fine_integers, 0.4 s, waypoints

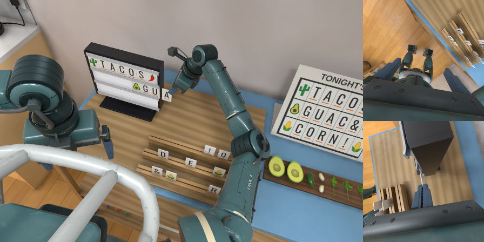R 615 -280 195, 24 39 -89, 85 -53 0, 1. L 289 -7 380, 0 0 -100, 0 -100 0, 110. Base. Camera 15 -125 832, 57 -19 -80, -24 -97 7
61499,-27964,19501,-24870,-13875,-6014,124,28861,-729,37951,31402,21,6,11000,0,0,0

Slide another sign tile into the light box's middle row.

62952,-25701,19533,-24878,-13874,-6028,24,28862,-724,37954,31400,22,7,11000,2,-2,-1
